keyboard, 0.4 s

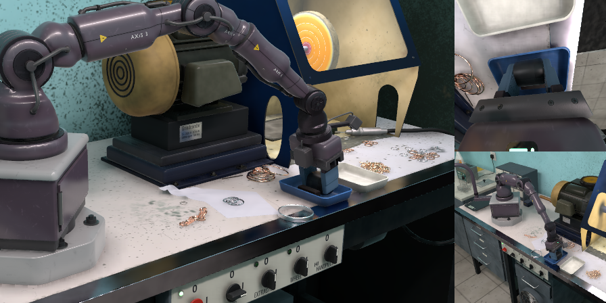R 202 500 1418, 19 97 18, 68 0 -74, 43. Camera 528, 1 30 95, 100 -3 0

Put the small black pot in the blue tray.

> z12
